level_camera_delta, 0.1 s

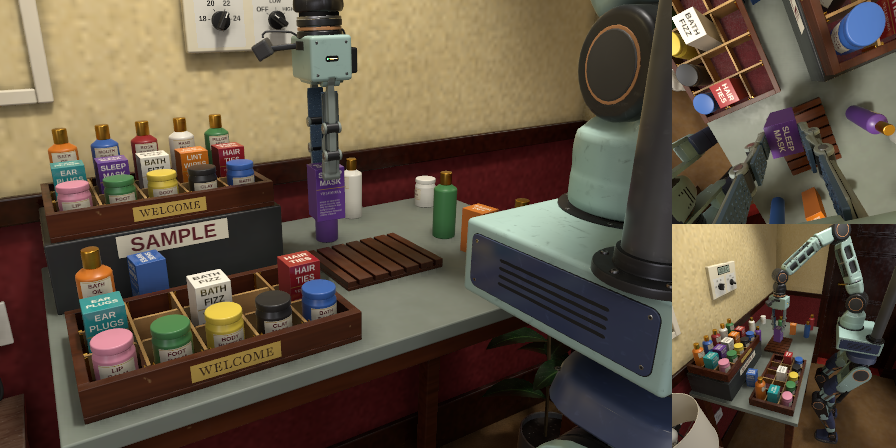R -21 193 837, 1 100 1, -35 0 94, 42. Base. Camera 1192, -1 33 94, 100 2 0

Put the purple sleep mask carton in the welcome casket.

R450501460500497501497 B500500500
